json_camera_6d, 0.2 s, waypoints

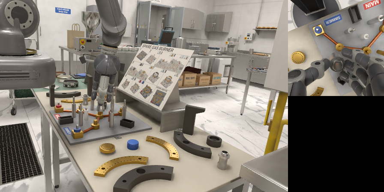R -168 7 880, -22 93 29, -13 -33 94, 30, tips 0 -25 175, 30 20 176, 0 28 178, -30 20 176. Base. Camera 405, 8 -96 -27
{"arm": {"position": [-0.168, 0.007, 0.880], "rotation": [-0.968, -0.163, -0.192, -0.131, -0.326, 0.936], "gripper": 0.030, "thumb": [0.000, -0.025, 0.175], "index": [0.030, 0.020, 0.176], "middle": [0.000, 0.028, 0.178], "ring": [-0.030, 0.020, 0.176]}, "base": [0.000, 0.000, 0.000]}

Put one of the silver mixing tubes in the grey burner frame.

{"arm": {"position": [-0.191, 0.027, 0.901], "rotation": [-0.966, -0.169, -0.194, -0.130, -0.331, 0.935], "gripper": 0.015, "thumb": [0.000, -0.018, 0.172], "index": [0.030, 0.020, 0.176], "middle": [0.000, 0.018, 0.175], "ring": [-0.030, 0.020, 0.176]}, "base": [0.000, 0.000, 0.000]}
